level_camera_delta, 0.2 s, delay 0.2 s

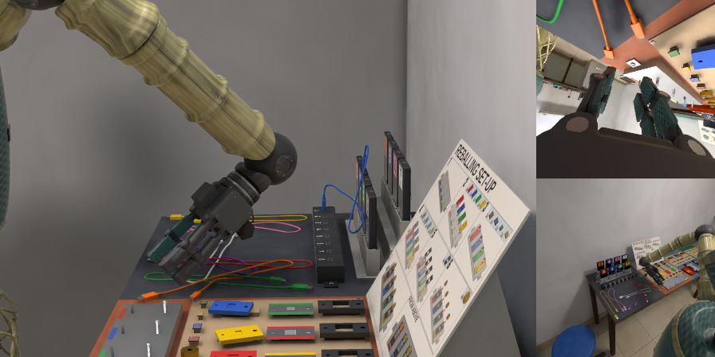R -164 451 1332, -69 63 -35, 46 0 -89, 42. Base. Camera 521, -1 23 97, 100 3 0

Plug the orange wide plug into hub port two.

R469503526500478500500 B500500500
